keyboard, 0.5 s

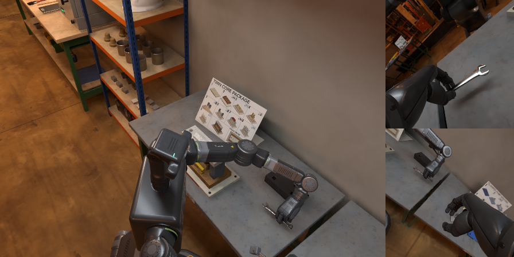R 303 1051 397, 0 100 1, 75 -1 66, 24, tips 15 27 125, 24 66 125, 6 66 125, -10 40 66, -21 39 59. L 406 1269 730, -2 100 -5, 80 5 60, 8, tips 15 -35 124, 23 -57 125, 6 -57 126, -10 -43 56, -22 -42 51. Base. Camera 2185, 0 69 72, 100 0 0

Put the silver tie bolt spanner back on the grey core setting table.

R> x1 L> f34 w1 x8
